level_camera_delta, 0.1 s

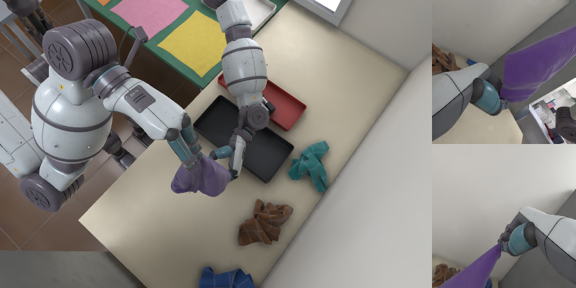R -47 527 172, 37 85 -37, 61 -52 -60, 0, tips 19 51 153, 31 62 155, 6 62 155. L -43 891 229, -93 8 -35, -35 0 94, 0, tips 22 -49 151, 30 -68 153, 6 -71 154. Base. Camera 1047, 0 94 34, 100 0 0

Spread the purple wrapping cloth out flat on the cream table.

R500500500t504519493i498487495m500494497 L500500500500500500501t500501500i500501500m500500501 B500500500
